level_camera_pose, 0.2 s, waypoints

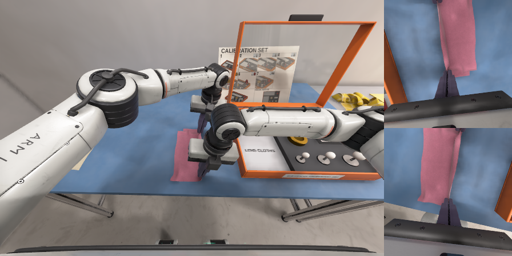R 34 445 188, -15 99 0, 99 15 -1, 2. L 38 445 392, -15 99 0, -99 -15 1, 2. Base. Head 0 48. Camera 472, 0 74 67, 100 0 0
R508611297485599500599515499002 L510611348485599500401485501002 B500500500 E500500

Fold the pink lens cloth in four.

R510613297485599500599515499000 L511613348485599500401485501004
